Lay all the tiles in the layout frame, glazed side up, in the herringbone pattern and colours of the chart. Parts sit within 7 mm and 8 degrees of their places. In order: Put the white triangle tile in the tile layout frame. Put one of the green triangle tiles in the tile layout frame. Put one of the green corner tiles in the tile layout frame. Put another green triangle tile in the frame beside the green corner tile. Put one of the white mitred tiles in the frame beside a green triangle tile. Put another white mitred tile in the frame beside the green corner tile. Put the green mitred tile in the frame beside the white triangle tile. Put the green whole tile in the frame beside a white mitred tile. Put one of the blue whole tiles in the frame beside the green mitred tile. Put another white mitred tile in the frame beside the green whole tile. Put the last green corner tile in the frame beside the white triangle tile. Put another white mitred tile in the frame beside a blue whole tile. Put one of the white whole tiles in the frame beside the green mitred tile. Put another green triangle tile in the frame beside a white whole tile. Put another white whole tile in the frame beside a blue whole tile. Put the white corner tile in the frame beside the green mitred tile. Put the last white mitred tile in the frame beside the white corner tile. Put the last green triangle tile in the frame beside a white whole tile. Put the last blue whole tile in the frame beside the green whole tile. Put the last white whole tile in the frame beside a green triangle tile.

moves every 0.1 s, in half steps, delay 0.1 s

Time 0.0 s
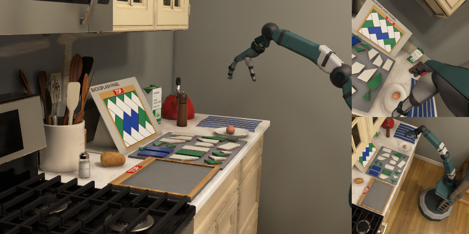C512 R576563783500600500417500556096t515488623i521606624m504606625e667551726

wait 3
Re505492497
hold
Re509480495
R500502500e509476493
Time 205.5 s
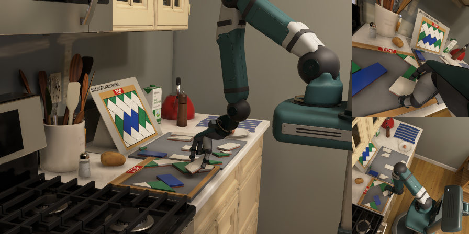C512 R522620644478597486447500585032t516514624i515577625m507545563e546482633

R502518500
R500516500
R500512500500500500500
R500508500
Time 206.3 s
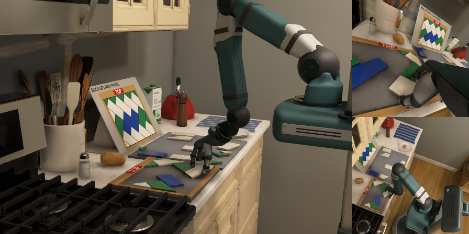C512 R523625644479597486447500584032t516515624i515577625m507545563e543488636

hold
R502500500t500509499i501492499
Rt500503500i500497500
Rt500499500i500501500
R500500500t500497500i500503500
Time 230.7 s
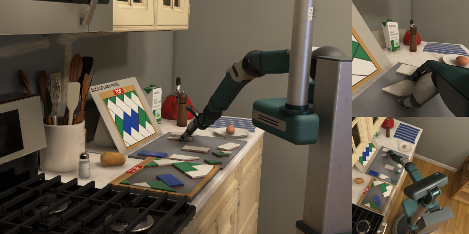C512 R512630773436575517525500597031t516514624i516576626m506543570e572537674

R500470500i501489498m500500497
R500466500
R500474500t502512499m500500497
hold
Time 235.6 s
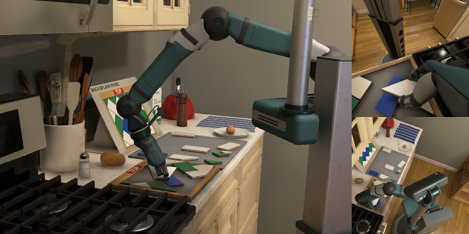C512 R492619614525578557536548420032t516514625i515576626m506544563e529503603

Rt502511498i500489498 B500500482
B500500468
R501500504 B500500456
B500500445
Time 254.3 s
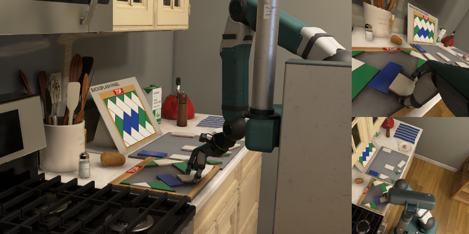C512 R516627628464593488468500595031t515515624i515577625m506544571e549492605

R500480500m500500497
R500476500
R502480498m500500497
R502490498
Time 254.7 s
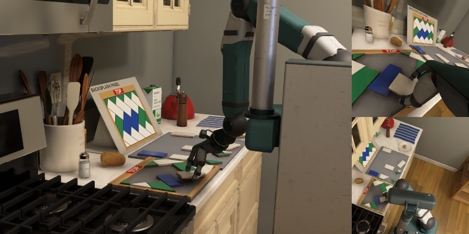C512 R516624628464593489468500595031t515515624i515578626m506544568e551489604

R500496500m500500497
hold
hold
R500496498503494496500m500501498
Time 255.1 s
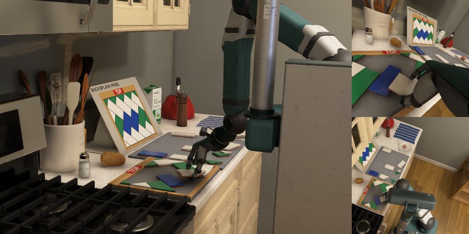C512 R516623628464593488468500595031t515515624i515578626m506544564e551487603

R503496496503488490500
R503504494504486486500
R503514496504486488500
R500512498503490492500
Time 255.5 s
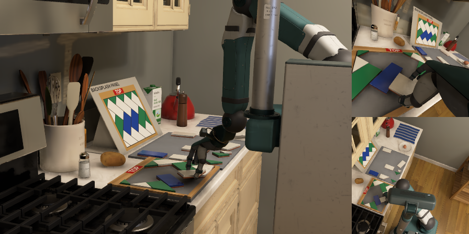C512 R517623627472595488461500592031t515515624i515578626m506545563e551486603

R500504498
hold
hold
hold
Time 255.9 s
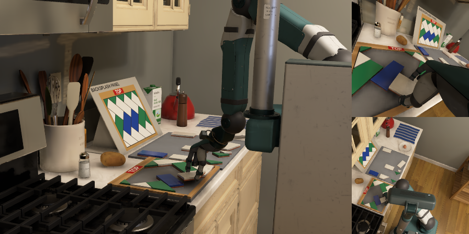C512 R517624627474596488458500591031t515515624i515578626m506545563e551487603

hold
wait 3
R502504500
R502508498500502500500
R502508498
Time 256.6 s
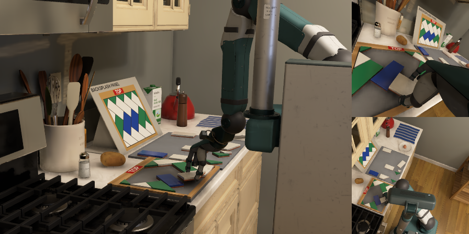C512 R517625627474596488458500591031t515515624i515578626m506545563e551487603

R500508500
R500506500500500500500
hold
hold
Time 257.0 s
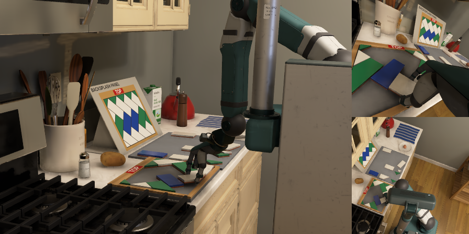C512 R517627626474596488459500591031t515515624i515578626m506545563e550489604

R500500500
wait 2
Rt500508499i501491499
R502500500t500503500i500497500
Rt500499500i500501500
Rt500497500i500503500
Rt500495500i500504500
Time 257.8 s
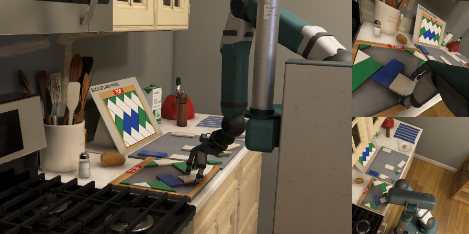C512 R517627627474596488459500591033t515514624i515579626m506545563e550490604

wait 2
Rt499496500
hold
Rt499495500
hold
Rt498494500
hold
R500498498t498492500i500502500m500499503
R500490498t498492499m500499506
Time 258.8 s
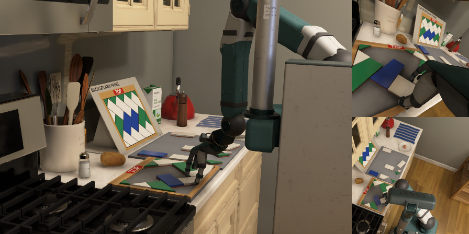C512 R517627627474596488459500591037t516511625i515583626m506545563e550489604

R502482498t498494499m500500507
R501478508500502502500t500502500m500500506
R503480523500506502500t500504500m500500505
R510484556499518506500m500500504
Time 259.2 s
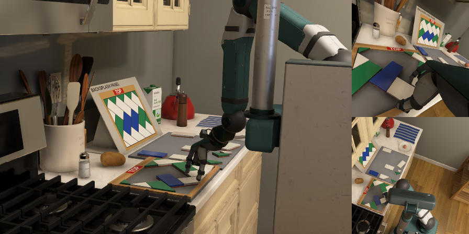C512 R517623628473596488460500592043t515506624i515584626m506544571e551487603

R516486592499528510500t500502500
R521492614498534514500
R524498625500534514500
R523500629500534514500
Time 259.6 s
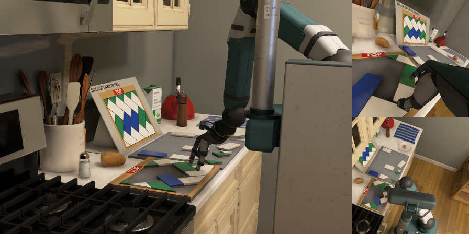C512 R520621647464593493479499598041t515509624i515584626m506544574e558486608

R525502629500532514500
R527502629502530514500
R527502629502530514500
R525502629502528516500
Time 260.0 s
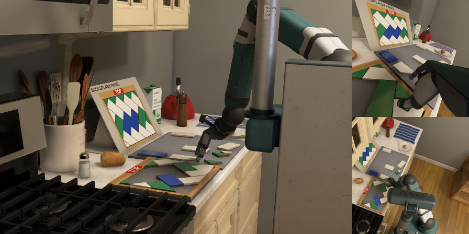C512 R524621674454589503502498600041t515509624i515584626m506544574e564493617

R525502629502528516500
R525504629504526515500
R527506629504524515500
R526510623504522515500
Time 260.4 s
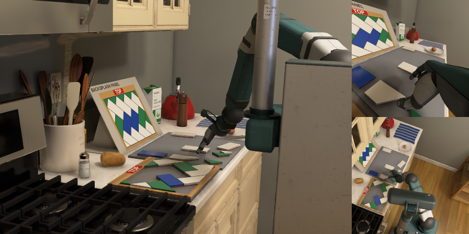C512 R528622701446583513521499598041t515509624i515584626m506544574e570502624

R523512615504520515500
R520512592502516512500
R516510565503512509500
R511506534
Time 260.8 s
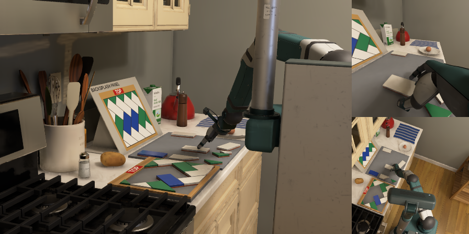C512 R531624723441578521534500594041t515509624i515584626m506544574e574516630

hold
hold
R502500500
hold
hold
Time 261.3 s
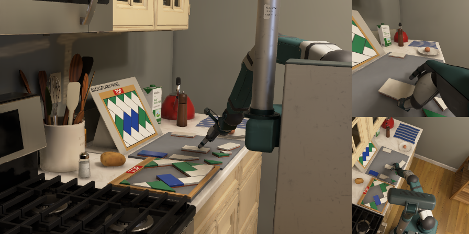C512 R532624726440577523535500593041t515509624i515584626m506544574e575520631

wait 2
R487510506500500502500
R472522512499500504500
R468526511501500504500
R472524510503500505500
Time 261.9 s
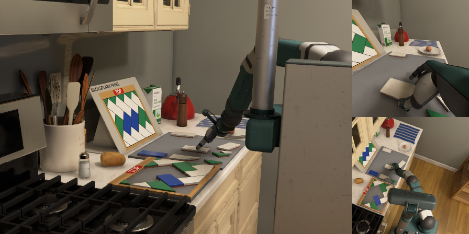C512 R529626727439576523535500594041t515509624i515584626m506544574e574524631

R483516506
R496510501
R500504500
R500504500500500500500t500501500
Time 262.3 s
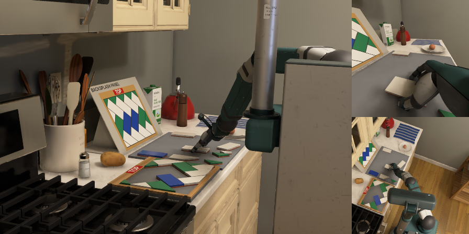C512 R525630728437574523535500594041t515509624i515584626m506544574e573530631

hold
Ri500500499
Rt500505500i500496499
hold
Ri500494500
Rt499504500i500495500
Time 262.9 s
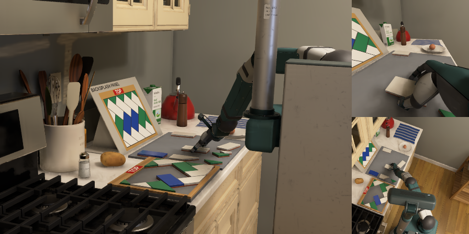C512 R525630728437574523535500594037t516511624i515582625m506544574e572530631

Rt499504500i500495500
Rt499504500i500501500
Rt499500500i500499500
Rt499504500i500495500m500500499
Rt499508499i500490499m500500497
Rt499510499i500489499
R502502498i501490499m500500497
R502492498t500511499i501489499m500500497
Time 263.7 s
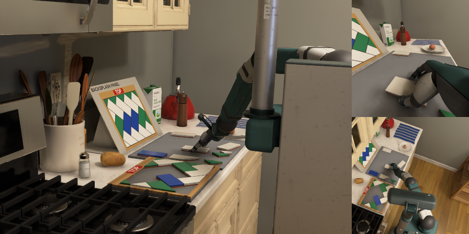C512 R525630729437574523535500594031t516514624i515577625m506544571e572530631

R502482498m500500497
R502468502m500500497
R500464500
R500476500m500500497
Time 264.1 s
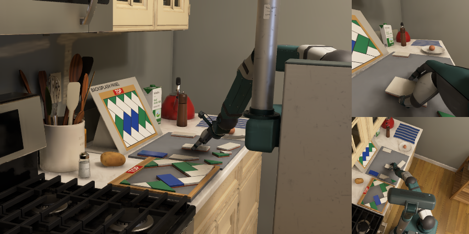C512 R525627728437574523535500594031t515515624i515577625m506544568e573527631

hold
R500498500m500500497
hold
hold
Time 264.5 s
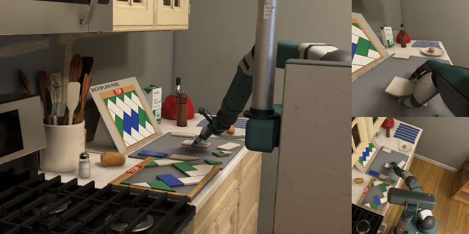C512 R525624728438575523535500594031t515515624i515577625m507544565e573524631

Rm500501499
R497492491
R491478478500498500500
R479470454498492498500
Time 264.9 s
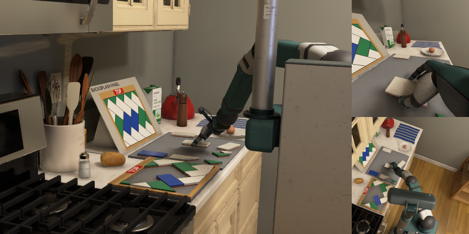C512 R525623727437574523535500594032t515515624i515577625m506545563e572523630

R465474424499488494500
R452482400499482494500
R448492389497480493500
R443498382497480493500
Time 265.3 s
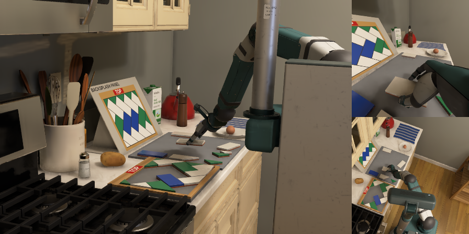C512 R517618711438577517525499597032t515515624i515577625m506545563e569511627

R441500380499478494500
R441500380499476492500
R441500380497476491500
R441498380497476493500
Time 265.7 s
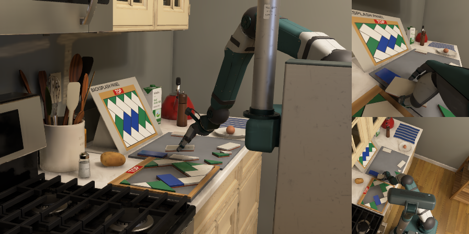C512 R506618686441580507510499600032t515515624i515577625m506545563e561502620

R440498378499474494500
R440500378499472494500
R439502380499472494500
R441504380499472494500
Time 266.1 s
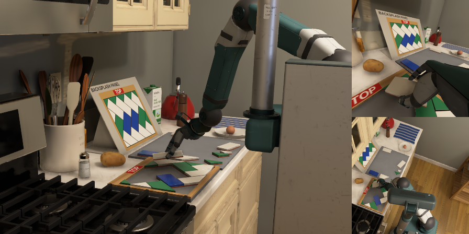C512 R495618661445583496491500600032t515515624i515577625m506545563e553496611

R441506380501470494500
R441508380501470494500t502511499
R444510386501472494500
R452510402501476494500
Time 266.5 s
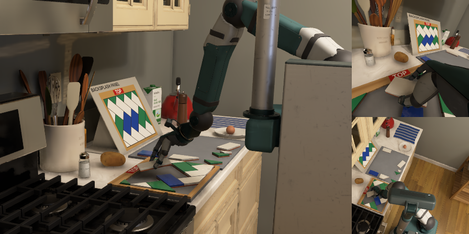C512 R484620637451586486471499596032t516515624i515577625m506545563e545493601

R463508424501482496500
R475506450500488498500
R489502476
hold
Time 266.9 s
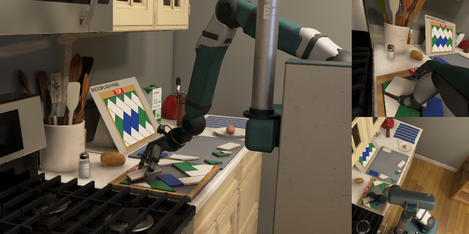C512 R477622623455587480460500592032t516515624i515577625m506545563e539494594

R498498498
hold
hold
hold
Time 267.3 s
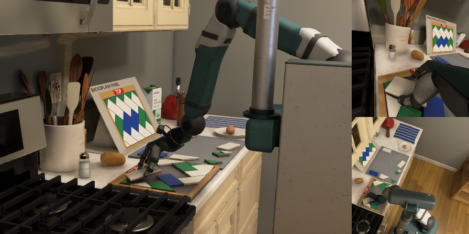C512 R477621623455587480460500592032t516515624i515577625m506545563e539494593

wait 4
R502506502500500498500
R503514505
R501518504500500498500
R500516502
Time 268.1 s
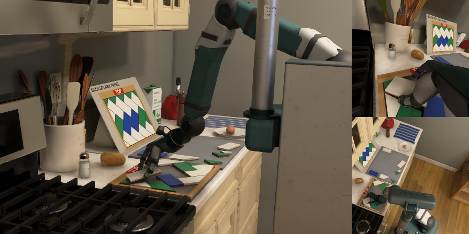C512 R477623623455587480460500591032t516515624i515577625m506545563e538495594

R500512500
R502506500
R502502500
hold
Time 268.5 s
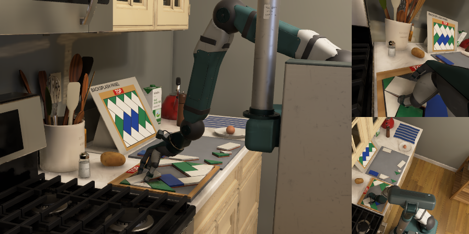C512 R477626624456588480460501591032t517515624i515577625m506545563e537497594

R500500500
Rt499511499
Rt499508499i500492499
Rt500503500i500497500
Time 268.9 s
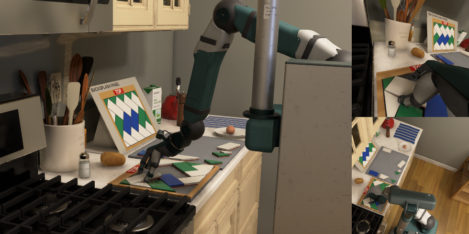C512 R477626624456588480460501591032t517515624i515577625m506545563e537497594

Rt500499500i500501500
Rt501497500i501503500
Rt501495500i501504500
Ri500503500
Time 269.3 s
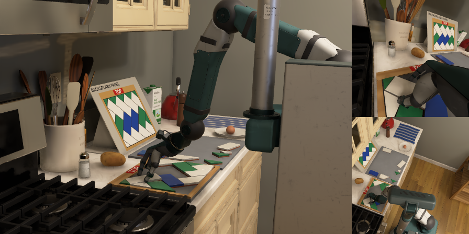C512 R477626624456588480460501591035t517513625i515580625m506545563e537497594

Rt500497500
hold
Rt500499500
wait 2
R500494500t498505500i500495500m500499512
R502488502t498510500
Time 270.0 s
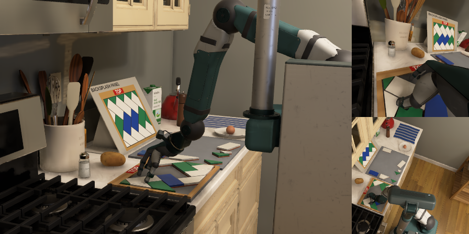C512 R477626624456588480460501591039t517509625i515582625m507545563e537498594

R507482509t498505500i500495500
R519478519502502498500t499504500i500496500
R540482544503506494500t500499500i500499500
R562488572503510492500t500504499i500496499m500500499
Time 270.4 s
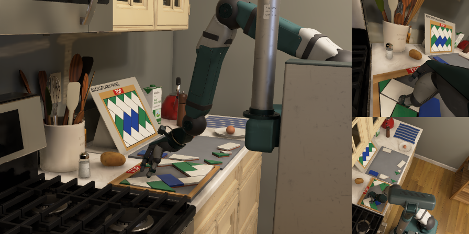C512 R480622627456588482461500592029t515516625i515576626m506544575e539494595

R574494588505514491500t500503500i500499500m499500500
R581498595505514491500t500503500i500496500m500500499
R582500597506514489500t500499500i500501500m500499500
R584498600504514488500t500501500
